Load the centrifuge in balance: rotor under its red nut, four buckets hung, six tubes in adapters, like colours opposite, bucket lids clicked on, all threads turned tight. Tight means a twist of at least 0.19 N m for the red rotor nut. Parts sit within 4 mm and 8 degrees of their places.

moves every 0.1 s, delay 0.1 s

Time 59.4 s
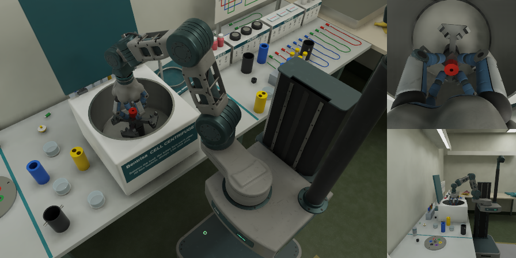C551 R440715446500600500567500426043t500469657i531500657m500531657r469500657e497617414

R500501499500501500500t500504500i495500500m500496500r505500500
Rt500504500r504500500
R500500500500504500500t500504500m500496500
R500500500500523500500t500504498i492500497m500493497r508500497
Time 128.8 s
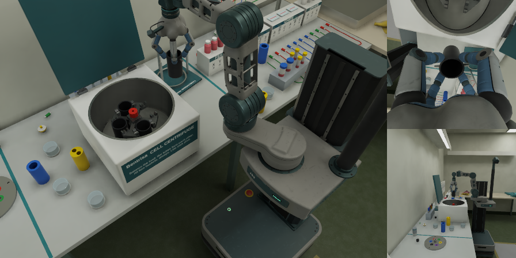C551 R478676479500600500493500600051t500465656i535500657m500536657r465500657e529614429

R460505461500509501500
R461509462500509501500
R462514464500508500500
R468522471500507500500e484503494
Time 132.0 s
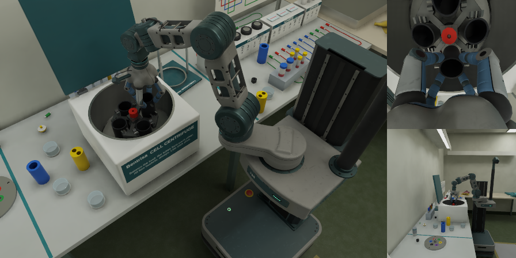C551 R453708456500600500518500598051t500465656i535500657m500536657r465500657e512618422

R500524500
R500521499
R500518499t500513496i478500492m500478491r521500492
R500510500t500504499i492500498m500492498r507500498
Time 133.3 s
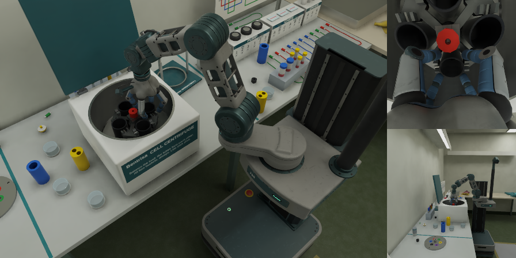C551 R453720456500600500518500598067t500457657i543500657m500543657r457500657e507620424

R501476500t500504500i496500500m500495500r504500500
R504467502
R509463505i496500500m500495500
R516466508r502500500
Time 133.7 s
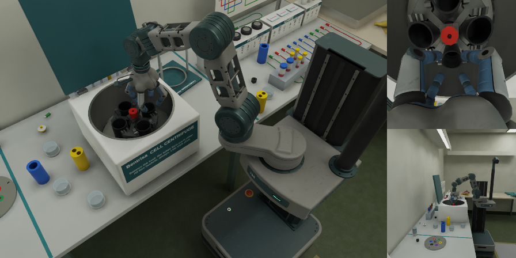C551 R454709456500600500518500598060t500460657i540500657m500540657r460500657e511618422

R523472511500499500500t500507498i488500497m500488497r512500497
R529481513t500503500i495500499m500495499r505500499
R531487515499498499500t500509498i486500496m500485495r514500496
R535490517t500498502i504500502m500505502r495500502e523496503
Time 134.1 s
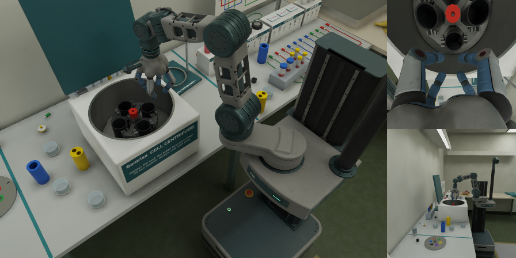C551 R464699461499600500516500599048t500465656i533500656m500532656r467500656e520615420

R538492519500498499500m500507502
R543494520500498500500
R545496521500498500500t500498500i504500501
R546498522500498499500
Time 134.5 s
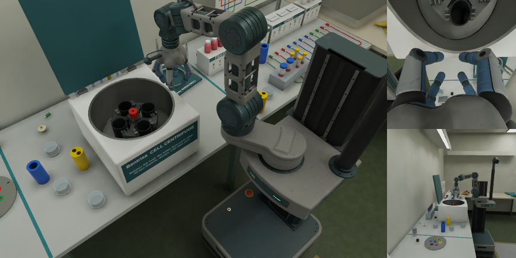C551 R481696470499600500513500599054t500463658i536500657m500536657r463500657e530613421

R545499522500498499500
R541500519
R535501516500499499500
R523505511500499499500
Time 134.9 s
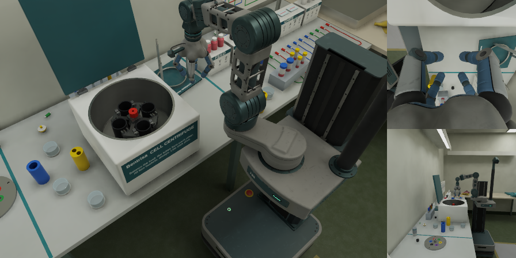C551 R500695478500600500511500599055t500463657i537500658m500537657r463500657e538613420

R511509506
R504507502
hold
hold
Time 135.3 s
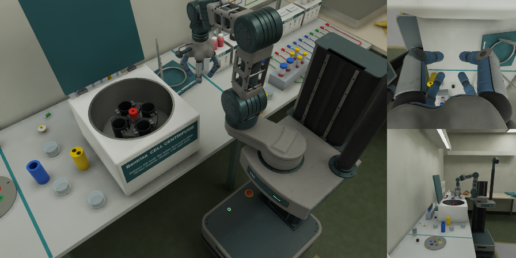C551 R504698481500600500510500599055t500463657i537500658m500537657r463500657e540613421

hold
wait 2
B496500500
B485500500
B469500499
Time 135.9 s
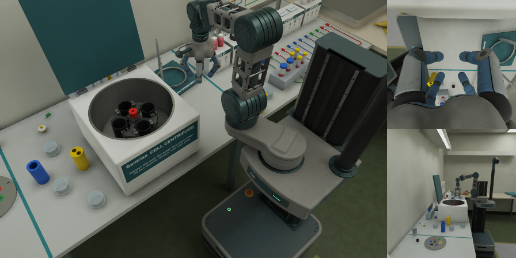C551 R505698481501600500510500599055t500463657i537500658m500537657r463500657e540613421

B456500499
B448500499
B446500499
B450500499
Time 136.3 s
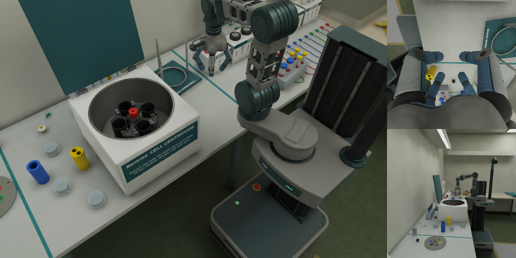C551 R519698492500600500510500599055t500463657i537500658m500537657r463500657e554613433

B459500499
B472500499
B487500500
hold
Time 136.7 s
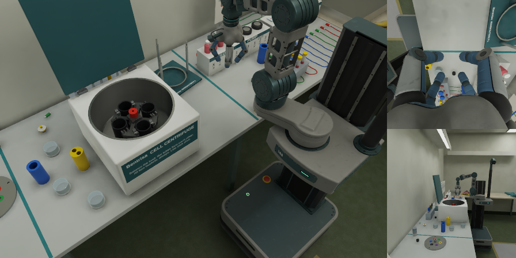C551 R534698504500600500511500599055t500463657i537500658m500537657r463500657e568613444

hold
hold
hold
hold
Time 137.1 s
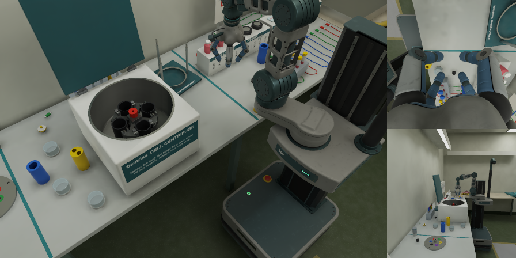C551 R534698504500600500511500599055t500463657i537500658m500537657r463500657e569613444

hold
R502492501
R506486503
R517491508500499500500
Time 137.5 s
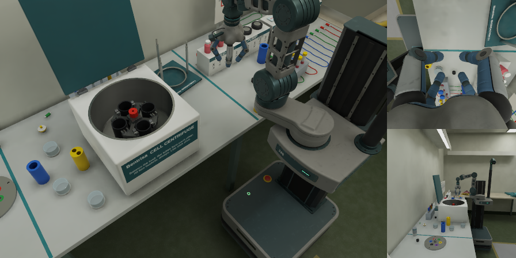C551 R534697504500600500510500599055t500463657i537500658m500537657r463500657e569613444

R529500513
R539506518500498500500
R545509521500498500500
R547511522500498500500
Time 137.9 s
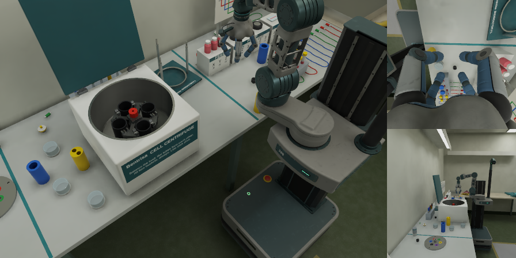C551 R545696509500600500509500600055t500463657i537500658m500537657r463500657e572613445

R547512522500498500500
R547513522500498499500
R546515521500498499500
R545519521500498499500
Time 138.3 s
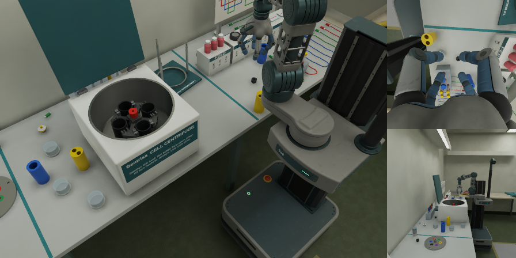C551 R565701519500600500505500600055t500463657i537500658m500537657r463500657e576613451

R544521520500498500500
R543523520501498500500
R543525520501498500500
R542526520501498499500
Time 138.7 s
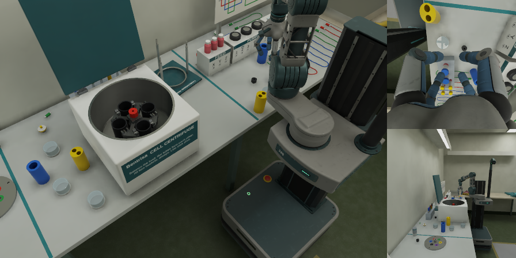C551 R584710528500600499502501600055t500463657i537500658m500537657r463500657e582613463

R540525519501498499500
R534524515
R525522512500499500500
R514521507
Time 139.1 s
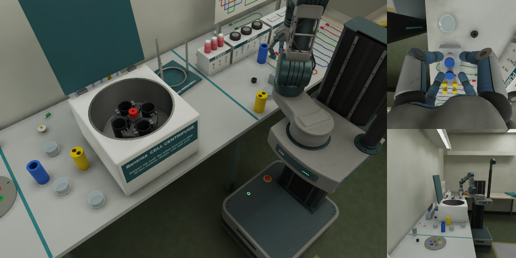C551 R602722536500600500499500600055t500463657i537500658m500537657r463500657e591616480

R504519502
R500512499
hold
hold
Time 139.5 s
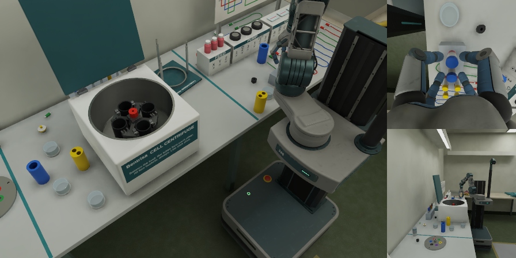C551 R604728537500600499499501600055t500463657i537500658m500537657r463500657e593617483

hold
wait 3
R500501500t500505500i495500500m500495500r505500500
R499503501
R499505501t500505500i495500500m500495500r505500500
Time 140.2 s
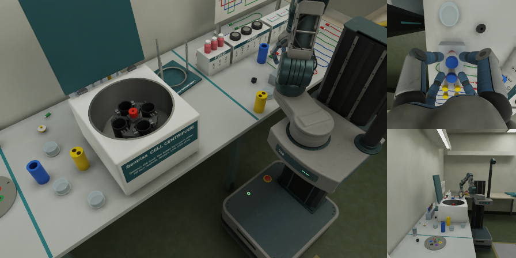C551 R604729537500600500499500600049t500466657i534500658m500534657r466500658e592617484

R499505501t500503499i495500499m500496499r505500499
R500505500t500501500i499500500m500499500r501500500
R500506500
R500506500
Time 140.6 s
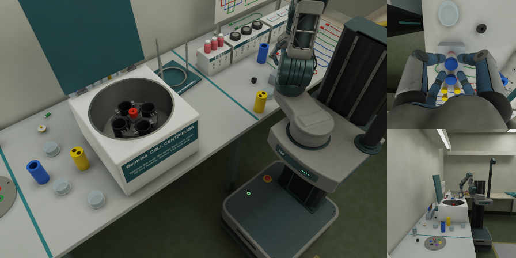C551 R604731538500600500499500600044t500469657i531500657m500531657r469500657e593617485

R500505500
R500505500
R500505500
R500504499t500505500i495500500m500490500r505500500
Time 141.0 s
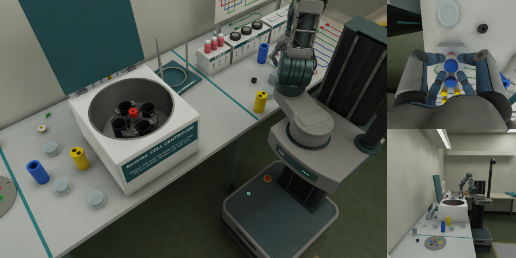C551 R604733538500600500499500600044t500469657i531500657m500532657r468500657e593618487

R500502499
Rt500505500i495500500m500495500r505500500
Rt500505500i495500500m500496500r505500500
Rt500499500i495500500m500500499r505500500
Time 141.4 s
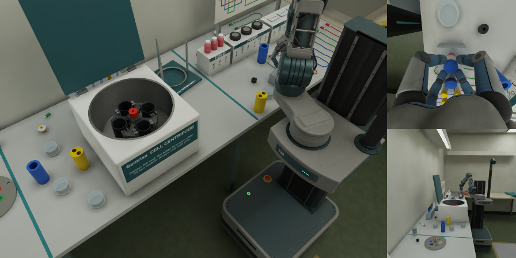C551 R604734538500600500499500600032t500473658i527500657m500525658r473500657e593618487

Rt500502499i498500499m500496498r502500499
Rt500505497i493500496m500490495r508500496
Rt500510496i487500494m500485494r513500494
Rt500510496i486500494m500484494r514500494
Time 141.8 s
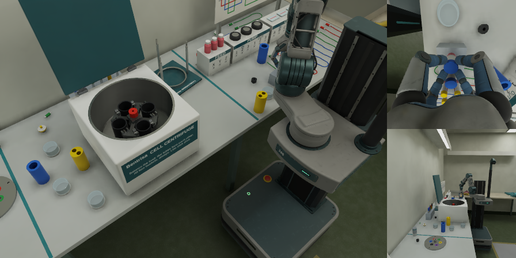C551 R604734538500600500499500600030t500474657i524500657m500524657r475500657e593618487

R500493500m500485494r514500494e503497495
R500480500t500506498i492500497m500490496r509500496
R501466500
R500455500i491500496m500489495r510500496
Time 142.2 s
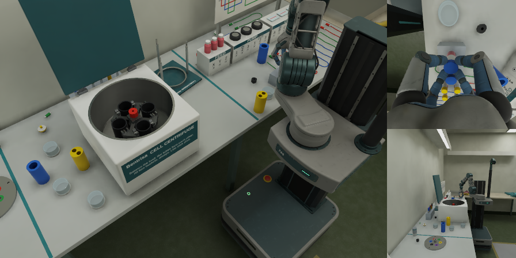C551 R604728538500600500499500600029t500475657i524500657m500523657r475500657e594617485

R496454499t500508497i489500495m500488494r511500495
R491460497500500500500t500509496i488500494m500486493r513500494
R482465494i487500494m500485493r514500494
R472464491
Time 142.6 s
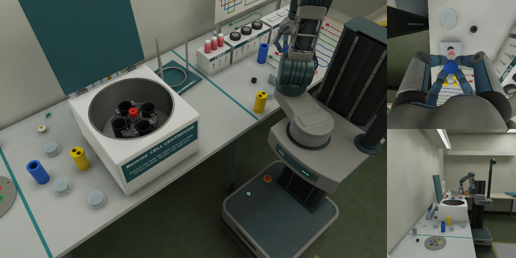C551 R601710537500600500499500600029t500475657i524500657m500523657r475500657e591614474

R465463489
R462462488
R462462488
R462463488
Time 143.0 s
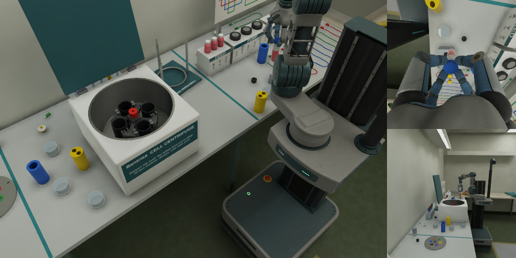C551 R587694532501600500499500600029t500475657i524500657m500523657r475500657e584613463

R460465488
R458468487
R455473486
R453478485
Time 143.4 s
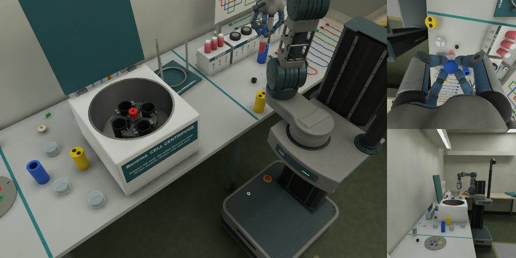C551 R569680526501600500499500600029t500475657i524500657m500523657r475500657e580613455

R451484485
R450489484e490500497
R449492484
R449493483
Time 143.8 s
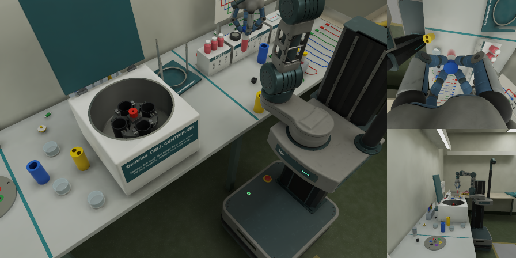C551 R548674519501600500499500600029t500475657i524500657m500523657r475500657e575613452

R448494483
R448495484
R451495485
R455495486
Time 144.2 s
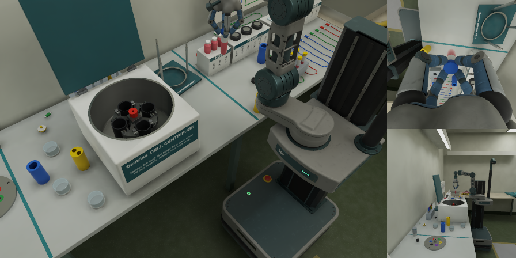C551 R524671512501600500499500600029t500475657i524500657m500523657r475500657e564614453

R466499488
R480505493
R491506498t500507498i490500496m499488495r512500495
Rt500506498i492500497m499490496r509500496
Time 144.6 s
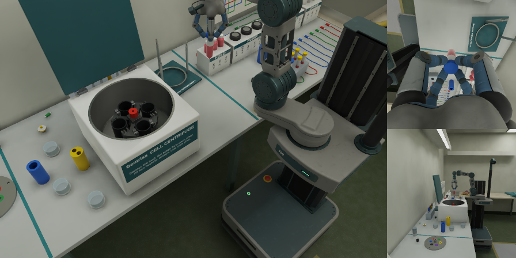C551 R514673508501600500499500600029t500475657i524500657m500523657r475500657e560614453

R500500500
hold
hold
hold
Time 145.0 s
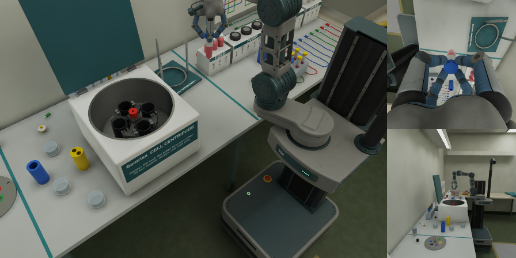C551 R513673508500600500499500600029t500475657i524500657m500523657r475500657e559614453

B502500500
B507500500
B514500500
B522500500
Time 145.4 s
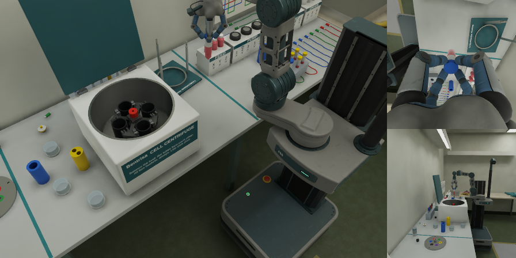C551 R512673507500600500499500600029t500475657i524500657m500523657r475500657e558614452

B530500501
B536500501
B542500501
B548500501
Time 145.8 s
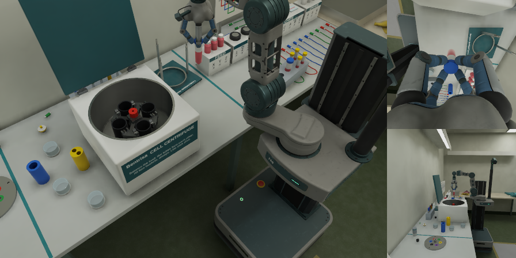C551 R501673498500600500499500600029t500475657i524500657m500523657r475500657e549614445

B554500501
B559500501
B563500500
B565500500
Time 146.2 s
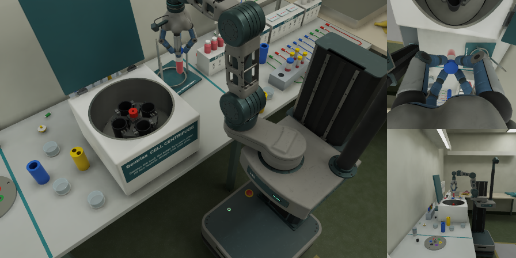C551 R481673483500600500499500600029t500475657i524500657m500523657r475500657e530614430

B567500501
B569500501
B571500501
B570500501
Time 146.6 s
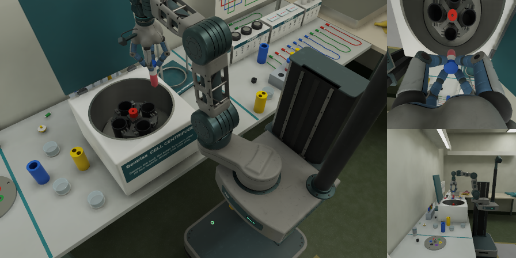C551 R458673464500600500498500600029t500475657i524500657m500523657r475500657e507614411

B569500501
B567500501
B564500501
B561500501
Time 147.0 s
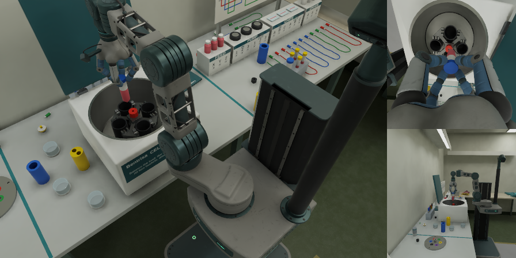C551 R434673444500600500498500600029t500475657i524500657m500523657r475500657e483614392

B557500501
B552500501
B546500501
B540500500
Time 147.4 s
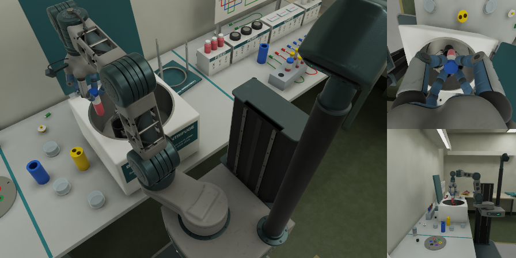C551 R413673427500600500498500600029t500475657i524500657m500523657r475500657e459614372

B534500500
B527500500
B520500500
B512500500
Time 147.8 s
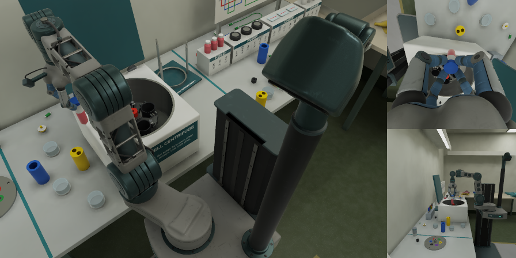C551 R403673419500600500498500600029t500475657i524500657m500523657r475500657e451614366

hold
hold
hold
hold
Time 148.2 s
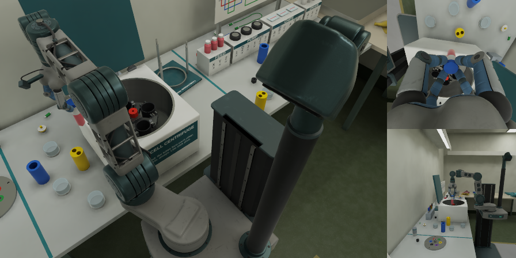C551 R402673418500600500498500600029t500475657i524500657m500523657r475500657e449614364

hold
R497493499
R493488498e504500509
R482497495e500501511
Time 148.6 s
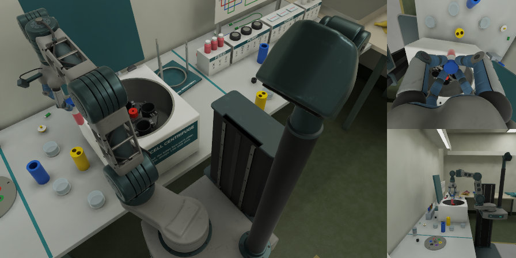C551 R401671418500600500498500600029t500475657i524500657m500523657r475500657e449614364

R473510493i491499496m499489495r511499495
R462521488t500507497i490499496m499488495r511499495
R456526486i490499496m499488495r511499495
R455529487t500508497i490499495m499488495r512499495
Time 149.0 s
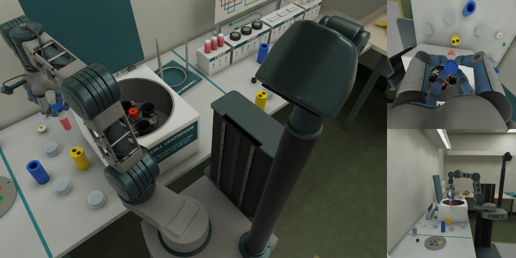C551 R389677414501600500498500600029t500475657i524500657m500523657r475500657e444615367

R455529487i488499495m499486494r513499494
R454530486t500509496i487499494m499485493r514499493
R455530486500501501500i487499494m499485493r514499493
R455530487i487499494m499485493
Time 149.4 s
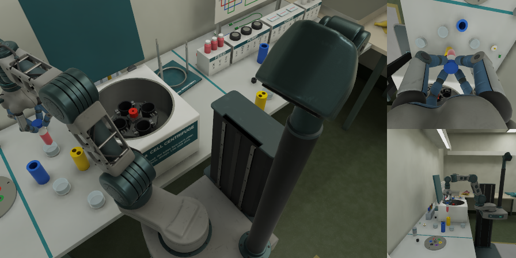C551 R369689408501600500498500600029t500475657i524500657m500523657r476500657e431620369

R456530487m499485494r514499494
R462529489
R471527491
R484524496
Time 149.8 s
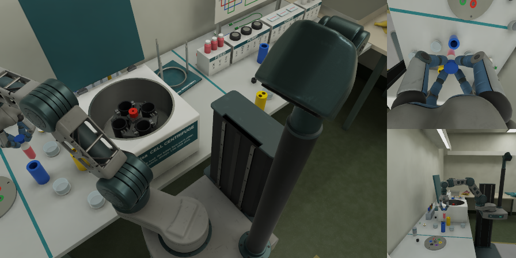C551 R352702403501600499499501600029t500475657i524500657m500523657r476500657e417628370

R495521499
R500513500
hold
hold
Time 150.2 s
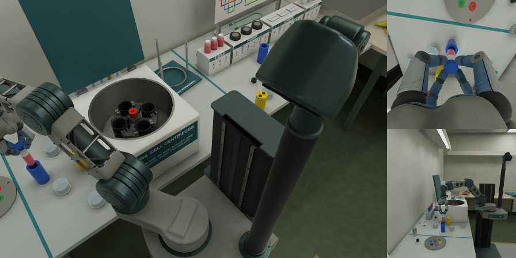C551 R350709403500600500499500600029t500475657i524500657m500523657r476500657e413631370

hold
Rm499485493r514499494
R500500500
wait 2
R499502501
R499506501
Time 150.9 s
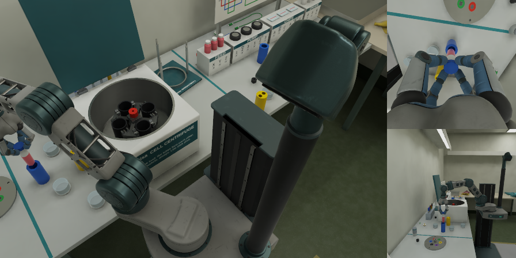C551 R350709403500600500499500600029t500475657i524500657m500523657r475500657e413631370

R499515501
R500523500
R500529500
R500530500
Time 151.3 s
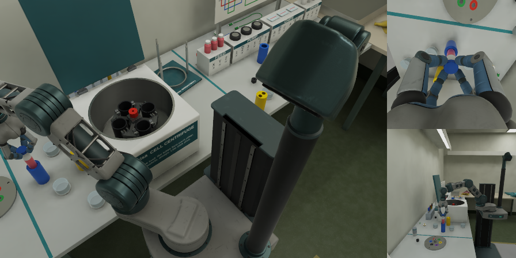C551 R349717403500600500499500600029t500475657i524500657m500523657r475500657e411632371

R500530500
R501530500
R501527500
R500522500t500506498i491499496m499488495r511499496
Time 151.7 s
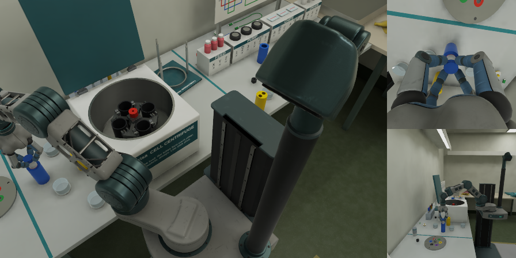C551 R349730403500600499499501600029t500475657i524500657m500523657r475500657e408636372

R500513500t500502500i497500499m500496499r504500499
Rt500499500i501500500m500501500r499500500
Rt500497500i503500500m500503500r497500500
Rt500496500i504500500m500504500r496500500
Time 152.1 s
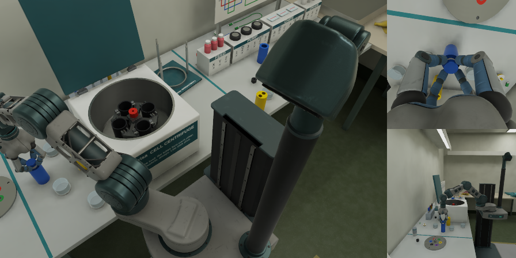C551 R349734403500600500499500600032t500473657i525500657m500524658r474500657e407638373

Rt500497500
Ri504500500m500505500
Rt500499500r498500500
Rt500499500m500504500r498500500
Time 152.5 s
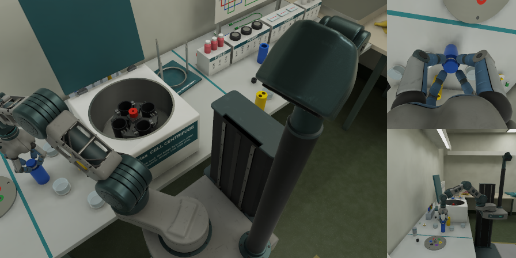C551 R349734403500600500499500600040t500470657i529500657m500529658r471500657e407638373

Ri502500500m500502500
R500494500501501500500t500499500
R500483500
R500478499500500500500t500488500i512500500m500512499r488500500
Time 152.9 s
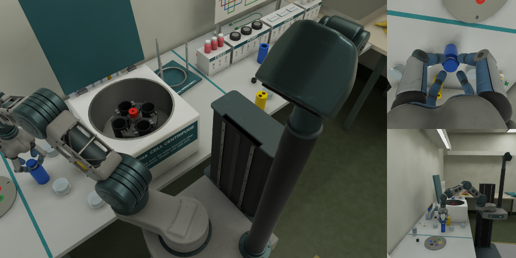C551 R350733403500600500500500600043t500469657i531500657m500531658r469500657e407637373

R500481498t500486500i514500500m500514499r485500500
R500492498m500512500
R500506498i506500500r494500500
R500511499r498500500
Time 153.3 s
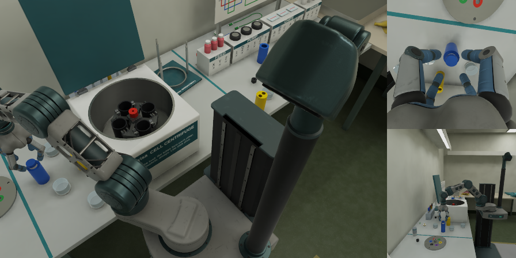C551 R350727402500600500499500600069t500456657i544500657m500544657r456500657e409635371

R500507500
hold
hold
hold
hold
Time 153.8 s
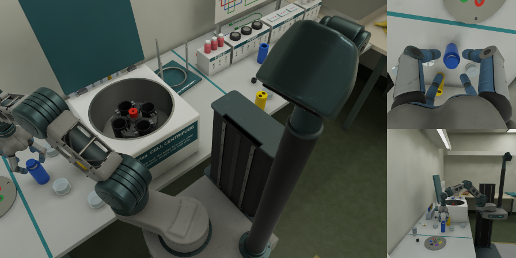C551 R350729402500600500499500600071t500455657i545500657m500545658r455500658e408636371

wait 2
R500501500t500505500i496500500m500495500r505500500
R500504501
R501505501i496500500m500495500r505500500
R501505500t500501500e501501504
R500505500t500506499i491500498m500490498r510500498
